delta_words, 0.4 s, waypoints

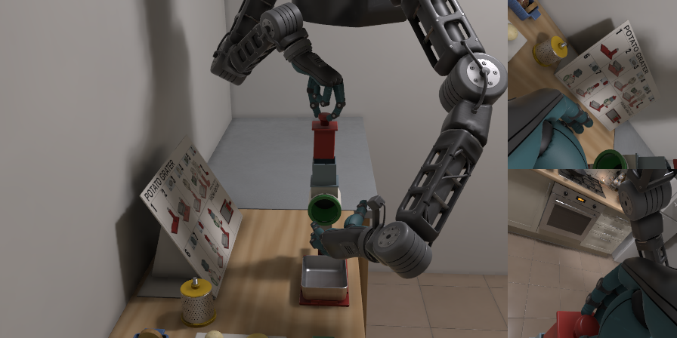R 144 347 1192, -1 100 3, 79 2 -61, 20, tips 15 29 124, 24 64 125, 6 64 125, -10 43 56. L 149 508 992, 12 0 99, 86 -50 -10, 94, tips 15 8 124, 21 -101 126, 4 -101 126, -13 -102 122. Base. Camera 749, -2 37 93, 100 5 0

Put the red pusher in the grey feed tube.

R right 2 down 9 near 5 tipaway 4 tipleft 2 close 15t503521493i498489496m499491497r500499500 L right 0 open 1t500501500i500500500m500500500r500500500 B500500500
